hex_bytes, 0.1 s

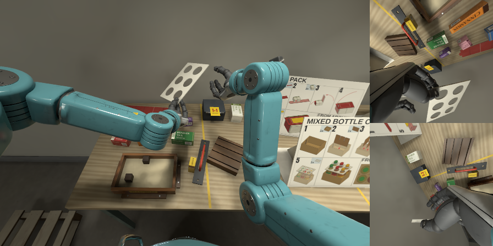R 107 279 470, -37 0 93, -1 100 -1, 36, tips 15 21 125, 24 72 125, 6 72 125. L -25 355 426, 0 -8 100, -53 -85 -7, 0, tips 15 -38 124, 24 -52 125, 6 -52 125. Base. Head 0 48. Camera 648, 0 74 67, 100 0 0

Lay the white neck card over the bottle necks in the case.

8028027F88017E47E09867FF7E18007FD81F80080081F8007FE8058027FD7EC80DFFF7F27FA7F57F87F47FE800800800800800800800800
